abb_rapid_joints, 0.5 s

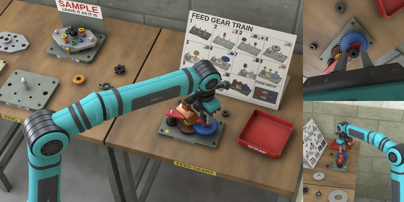R joints 44 9 90 0 81 168, 559 -475 98, 0 0 -100, -52 -85 0, 35. Camera -524 -809 1565, 57 29 -77, 36 -93 -8
MoveAbsJ [43.6,8.8,89.6,-0.2,81.4,168.1], vmax, fine, tool0;
g_MoveTo 34.6;

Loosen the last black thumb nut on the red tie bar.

MoveAbsJ [43.6,9.0,89.4,0.1,81.6,165.9], vmax, fine, tool0;
g_MoveTo 22.0;
